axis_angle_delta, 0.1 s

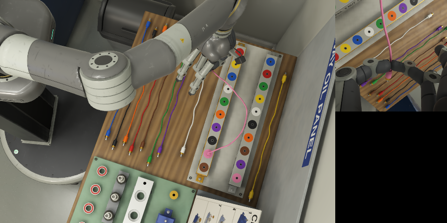R 633 68 158, -4 -31 -95, -74 -63 24, 0, tips 0 -13 158, 30 94 176, 0 7 161, -30 95 176. Base. Camera 540 -367 1408, -2 23 -97, 100 9 0

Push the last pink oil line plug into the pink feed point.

position: 1.7 -4.6 1.2; rotation: -0.73 -0.45 -0.51 8.6; thumb: 0.0 0.9 -0.6; index: 0.0 0.1 0.0; middle: 0.0 -1.7 -1.1; ring: 0.0 0.0 0.0
base: 0.0 0.0 0.0
